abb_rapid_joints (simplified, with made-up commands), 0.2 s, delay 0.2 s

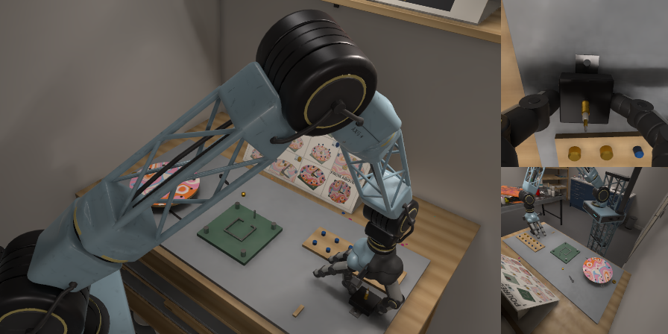R joints 14 45 18 107 -25 31 -93, 701 1 895, 0 0 -100, -39 92 0, 51, tips 0 -38 175, 30 122 159, 0 37 178, -30 122 159. Torso joints 582. Camera 164 -516 1778, 32 74 -59, 92 -39 2
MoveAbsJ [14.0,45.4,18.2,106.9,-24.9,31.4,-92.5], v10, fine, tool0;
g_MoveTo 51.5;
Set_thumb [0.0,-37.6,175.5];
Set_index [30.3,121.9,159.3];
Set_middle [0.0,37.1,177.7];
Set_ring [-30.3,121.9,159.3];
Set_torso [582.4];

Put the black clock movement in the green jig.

MoveAbsJ [12.3,42.0,17.6,108.4,-21.9,32.6,-86.6], v150, fine, tool0;
g_MoveTo 35.8;
Set_thumb [0.0,-26.1,173.5];
Set_index [30.3,109.5,169.0];
Set_middle [0.0,19.5,173.3];
Set_ring [-30.3,109.5,169.0];
